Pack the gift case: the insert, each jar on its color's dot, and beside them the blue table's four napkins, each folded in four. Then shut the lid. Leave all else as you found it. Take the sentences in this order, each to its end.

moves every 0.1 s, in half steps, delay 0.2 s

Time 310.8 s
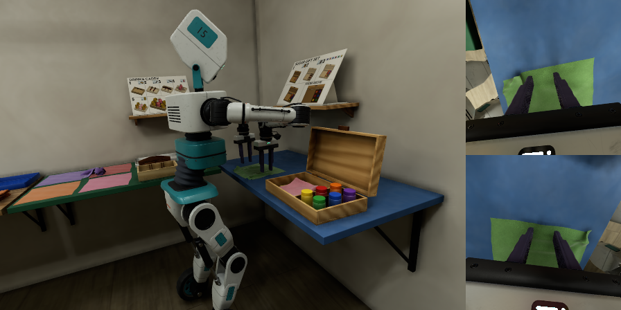C514 R540603566497600504411499454044e567524494 L515603614502600496589500546045e460505661

R500506500 L500510500
hold
hold
R500500500
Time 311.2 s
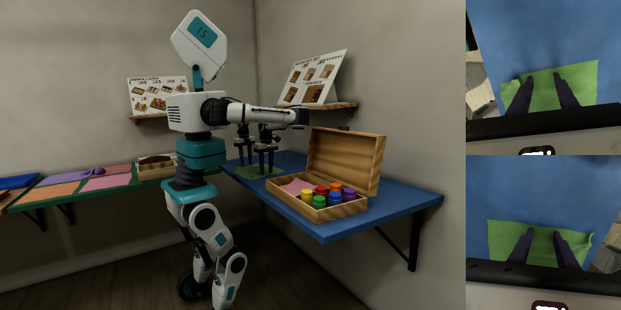C514 R540606566497600504411499454044e566526494 L515606614502600496589500546045e461507661

hold
R500502500 L500502500
R500504500 L500504500
L500506500
R500502500 L499506498
R500502500 L499506498
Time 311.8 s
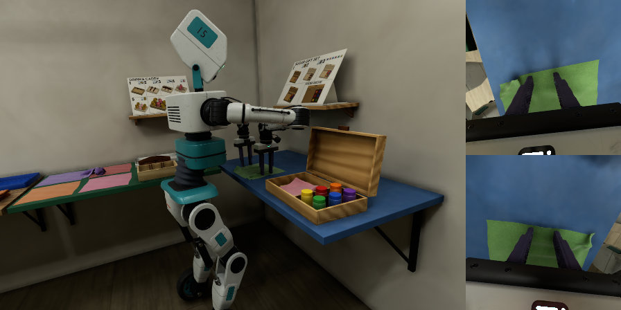C514 R540607566497600504411500454044e566526494 L515607614503600496589500546045e461507661

R500504500 L500506500
L501506502
R500502500 L500506500
R500502500 L500506500
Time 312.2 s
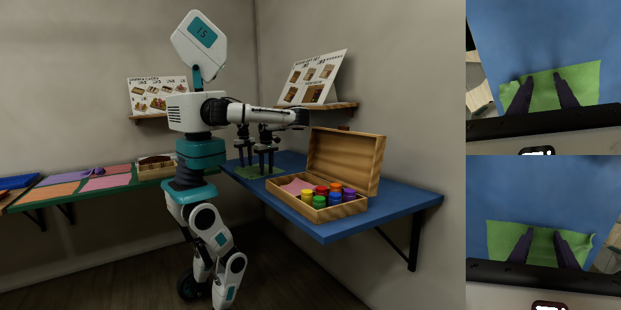C514 R540608566497600504411500454044e566526494 L515608614503600496589500546045e462508660

L500506500500500500497
R500504500 L500506500500500500508
R500506500
R500506500
R500504500500500500493 L500506500500500500497
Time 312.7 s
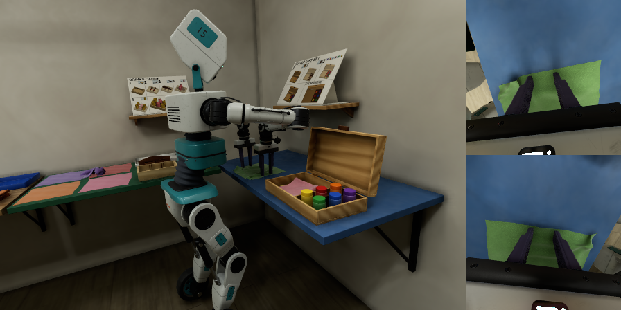C514 R540608566497600504411500454044e566527494 L515609614502600496589500546045e462508660

R500504500
L500506500497498499496
R500506500501500502504
L500506500500500500500
